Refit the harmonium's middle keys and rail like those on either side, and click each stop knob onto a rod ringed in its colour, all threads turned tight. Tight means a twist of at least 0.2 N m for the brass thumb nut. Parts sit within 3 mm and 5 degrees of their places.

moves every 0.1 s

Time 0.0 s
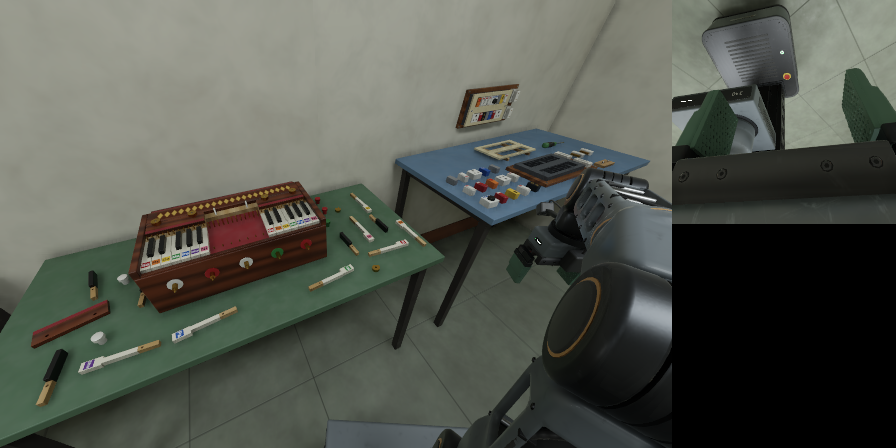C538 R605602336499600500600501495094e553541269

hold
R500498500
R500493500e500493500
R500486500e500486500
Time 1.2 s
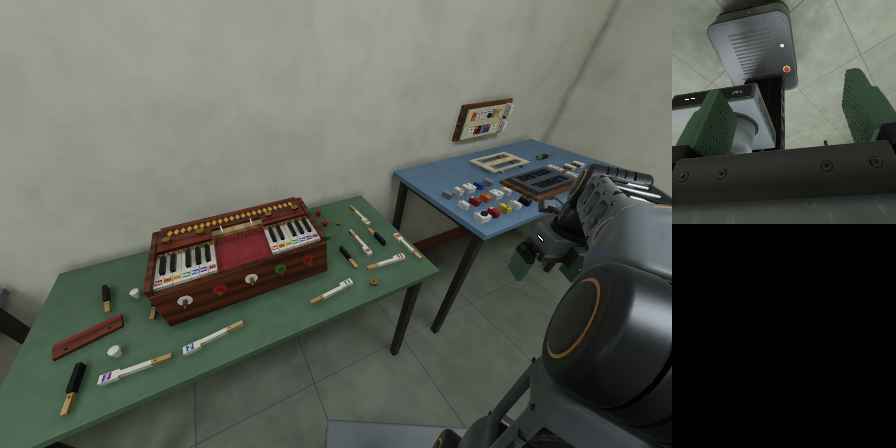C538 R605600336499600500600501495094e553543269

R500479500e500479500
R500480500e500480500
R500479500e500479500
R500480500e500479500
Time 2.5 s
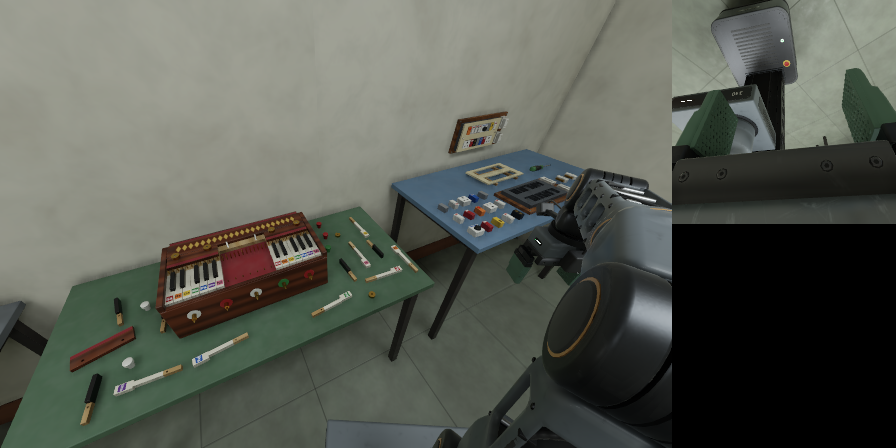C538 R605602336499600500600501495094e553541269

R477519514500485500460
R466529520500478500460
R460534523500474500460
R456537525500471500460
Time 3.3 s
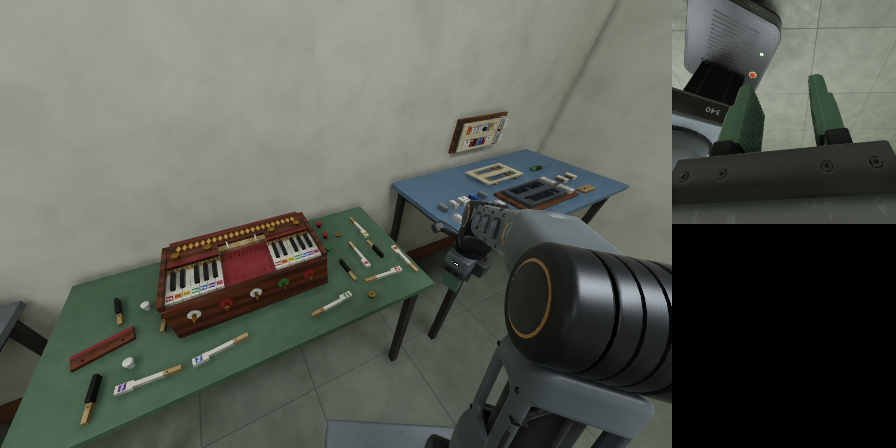C538 R574629353500600499579500562041e551543280

R456538526501471501500
R456537526501471501500
R456537526500471500500
R455538526500470500500
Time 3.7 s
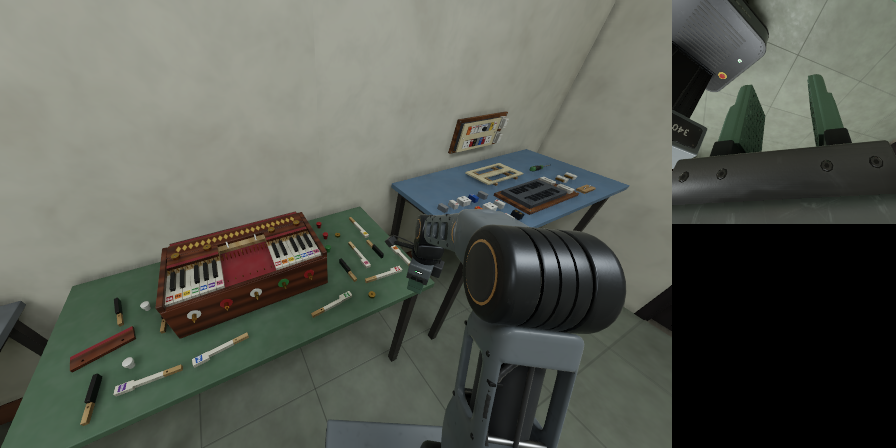C538 R555645364500600499546501589041e548548293

R455538526501471500500
R455538527501471501500
R455537527500471500500
R456537526500471500500
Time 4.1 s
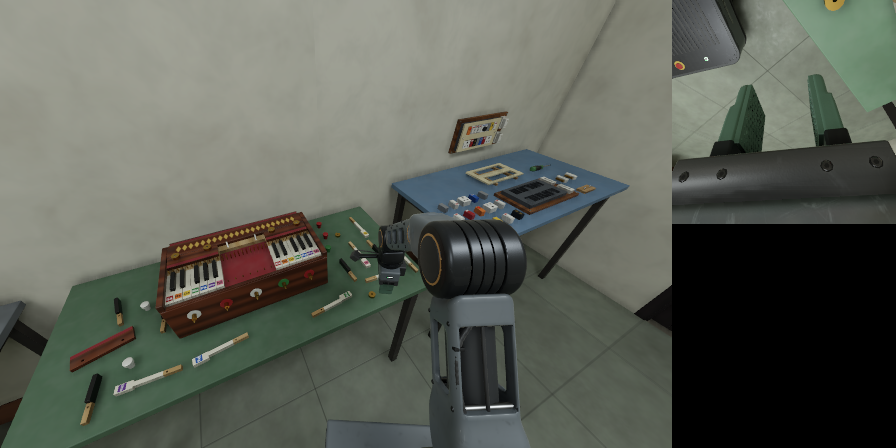C538 R536661374500600499505501600041e541558308

R456537526501471500500
R456537527501471501500
R457536526501472501500
R465530521500477500500
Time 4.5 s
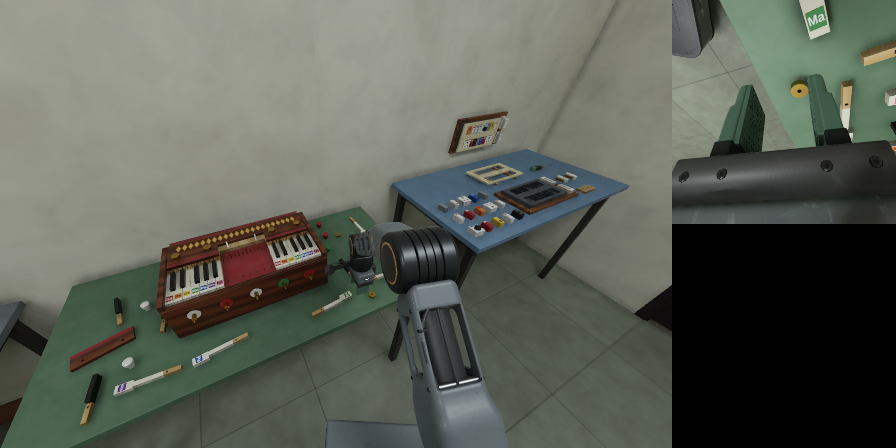C538 R520675384500600499469501595041e531573320

R474522516500483500500
R486512509501490500500
hold
hold
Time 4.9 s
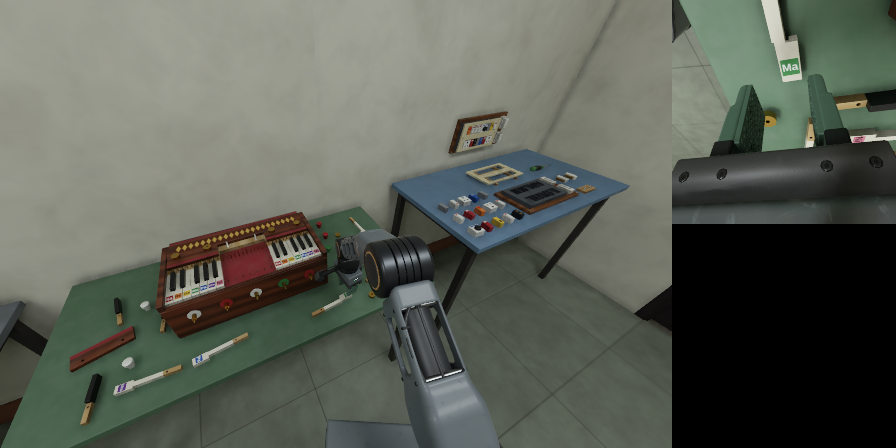C538 R510683389500600500449500586041e527580324

hold
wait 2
R501500501
hold
hold
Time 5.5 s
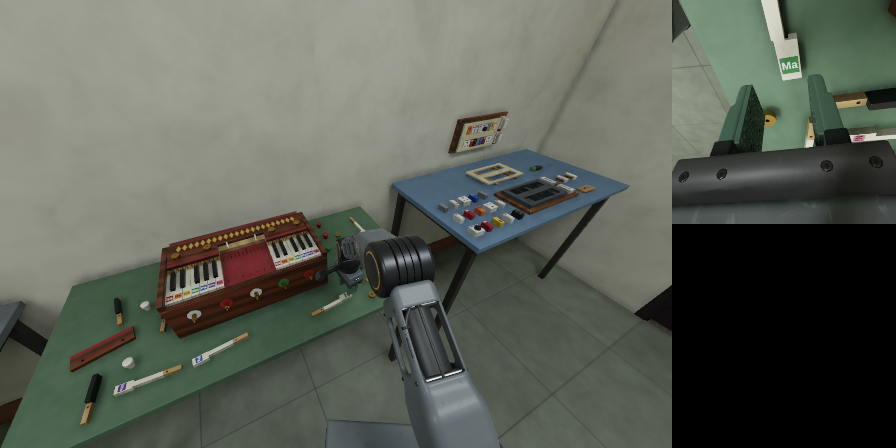C538 R511683389500600500449500586041e527580324

R500499500
hold
hold
R489509493500500500486
R478519487
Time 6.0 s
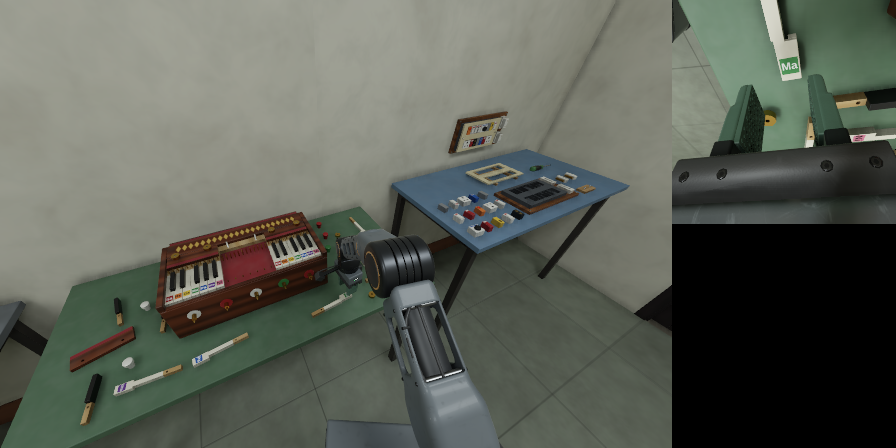C538 R509684388500600500449500586041e526580324

R471525483
R473524484
R483522489
R493519496
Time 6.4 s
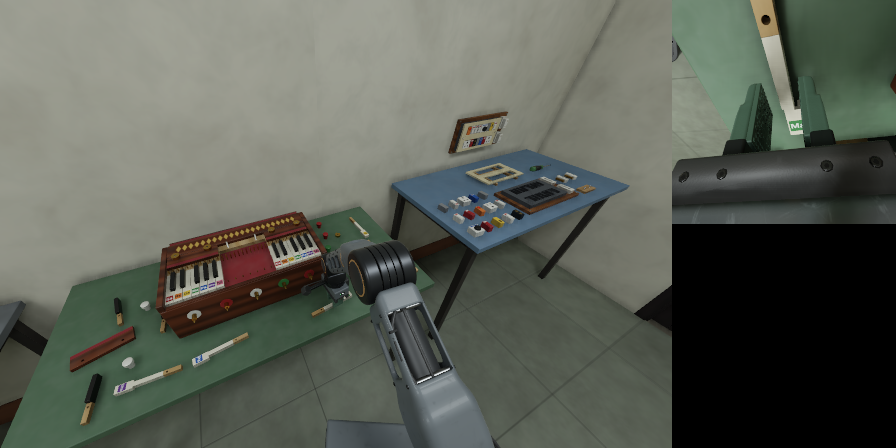C538 R499694382501600500449500586027e520584324

R499512500500500501500
R500506500
hold
hold
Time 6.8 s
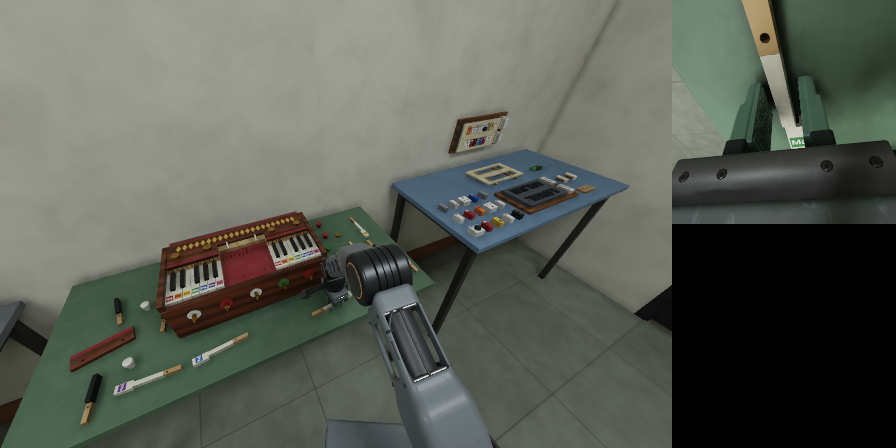C538 R499697382500600500449500586027e520587325

R500499500500500500473
hold
R500500500
hold
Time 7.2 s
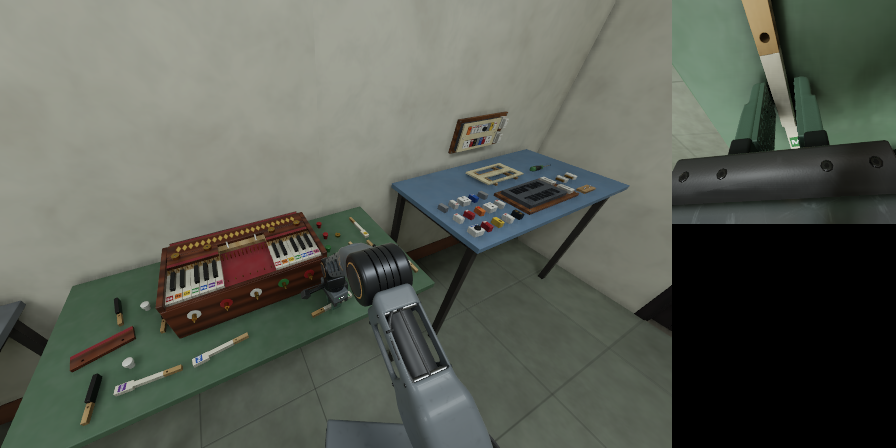C538 R499697382500600500449500586016e520587325

hold
hold
hold
hold
R500486500
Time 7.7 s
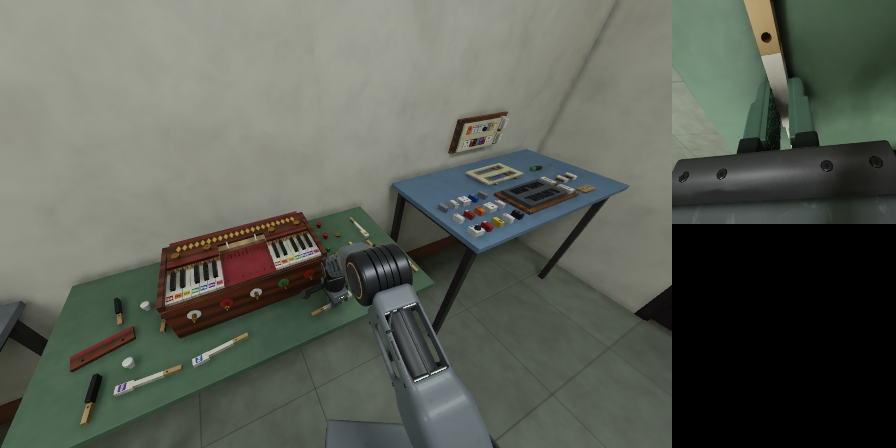C538 R499697382500600500449500586011e520587325

R501471500
R501453500
R500445500
R500437500
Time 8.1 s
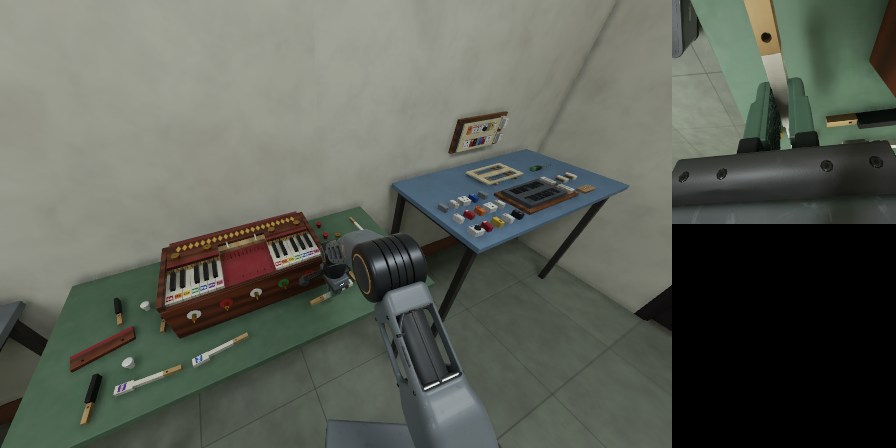C538 R499677382500600500449500586011e522576320

R500435499
R501435499
R500437500
R500448500
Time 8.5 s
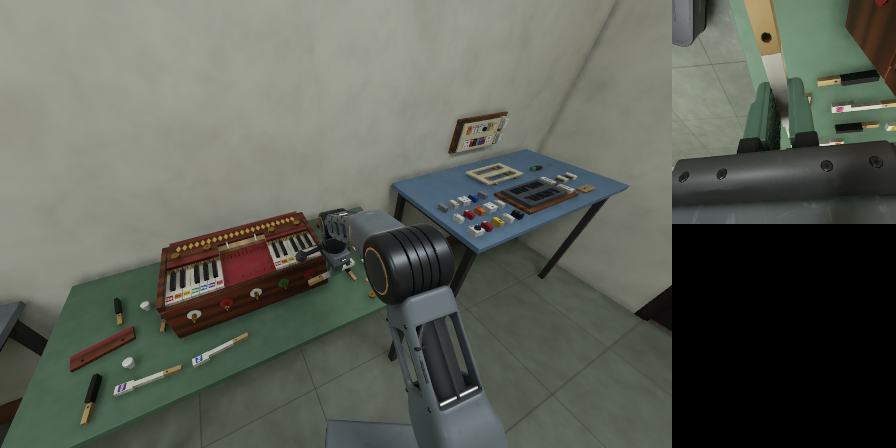C538 R499650382500600500449500586011e525564311

R500461500
R500480500
R500494500
R500500500
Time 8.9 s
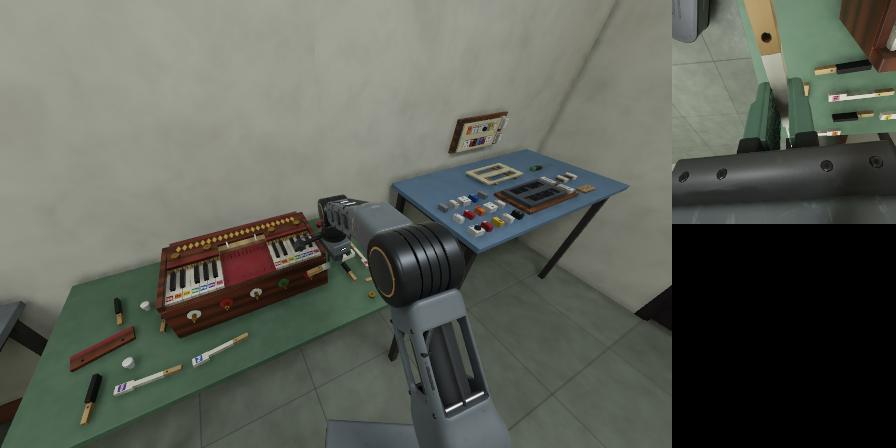C538 R499642382500600500449500586011e526561308

hold
hold
B505500505
B515500515
B527501528
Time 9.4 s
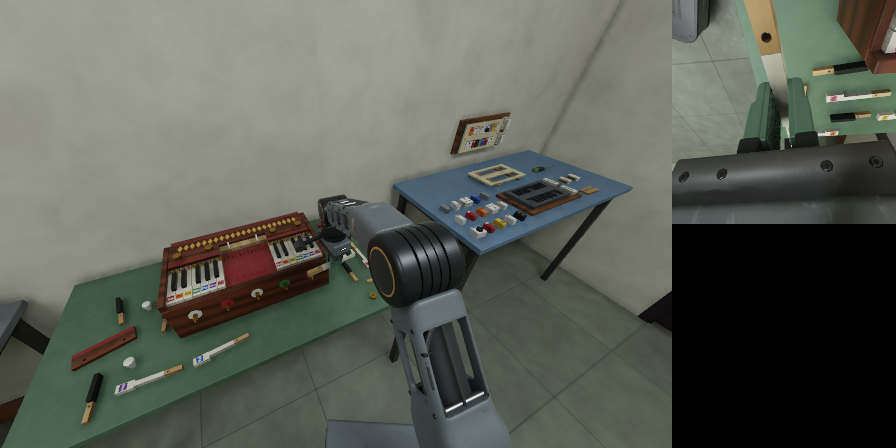C538 R499642382500600500449500586011e526560309

B537501538
R499501500 B546502547
B554503553
R499500500 B560503560
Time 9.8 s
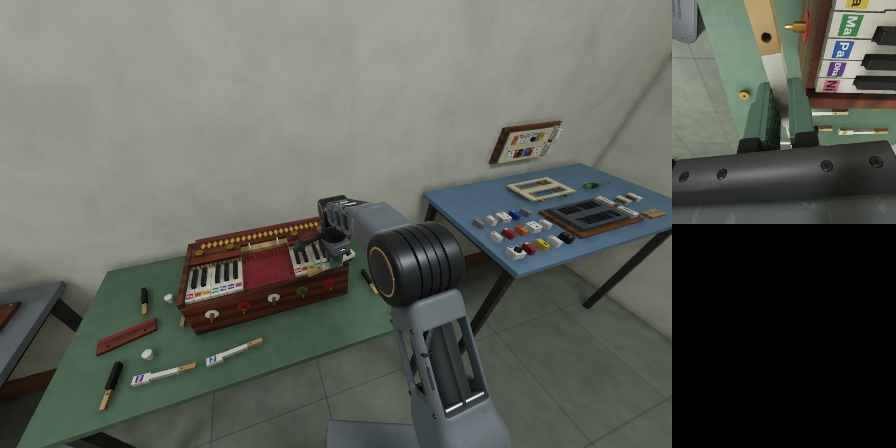C538 R498642382500600500449500586011e526561308

R499500501 B565504563
B567504566
R499500500 B569504568
B568504566
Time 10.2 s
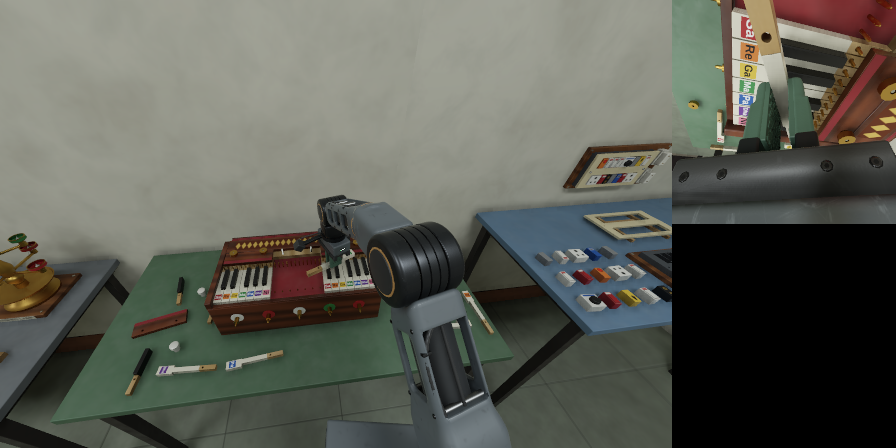C538 R498642382500600500449500586011e526561308

B566504565
B562504562
B555503553
B547503546
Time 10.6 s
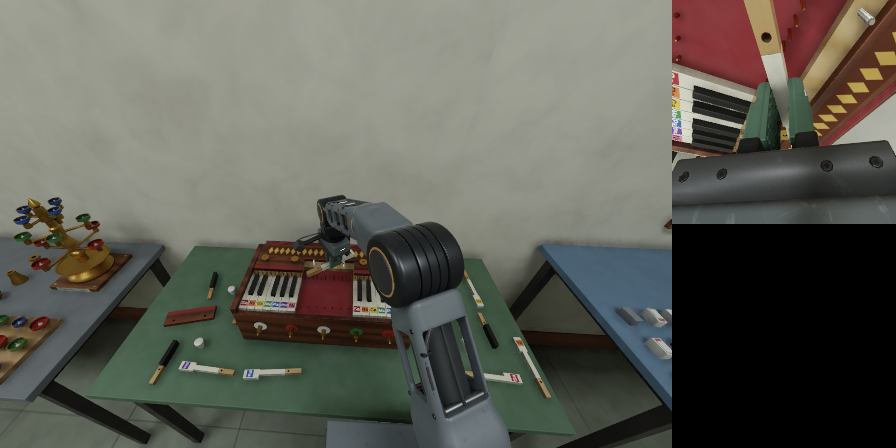C538 R498642382500600500449500586011e526561307

B538502536
R501499499 B528501527
B517501514
R502499500
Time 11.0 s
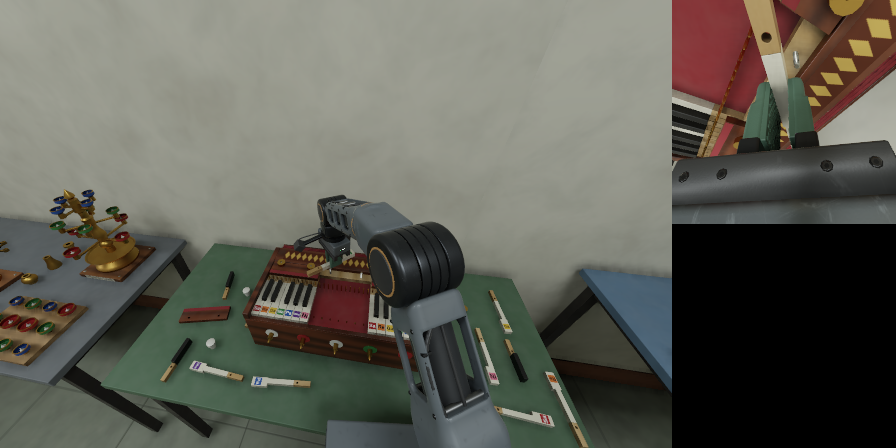C538 R498642381500600500449500586011e526561307

hold
hold
hold
R500500500500502500500 B500500500
